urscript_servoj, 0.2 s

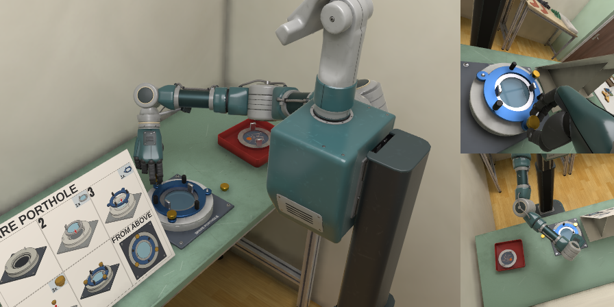R joints 62 17 -64 54 94 -95 -101, 561 -27 77, 1 0 -100, -69 73 -1, 18, tips 15 28 124, 24 62 126, 6 59 125, -10 43 55, -22 42 51. Torso joints 792. Base. Camera -365 870 1112, 48 -64 -60, -78 -62 3
servoj([1.0893, 0.2886, -1.1089, 0.9447, 1.6454, -1.6544, -1.7601])
rq_move(208)
set_thumb([0.015, 0.028, 0.124])
set_index([0.024, 0.062, 0.126])
set_middle([0.006, 0.059, 0.125])
set_ring([-0.010, 0.043, 0.055])
set_little([-0.022, 0.042, 0.051])
set_torso([0.792])
set_base([0.000, 0.000, 0.0000])

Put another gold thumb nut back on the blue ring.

servoj([1.0848, 0.2843, -1.1102, 0.9396, 1.6414, -1.6486, -1.7634])
rq_move(247)
set_thumb([0.017, 0.043, 0.121])
set_index([0.023, 0.053, 0.123])
set_middle([0.006, 0.052, 0.123])
set_ring([-0.010, 0.044, 0.055])
set_little([-0.021, 0.041, 0.051])
set_base([0.000, 0.000, 0.0003])
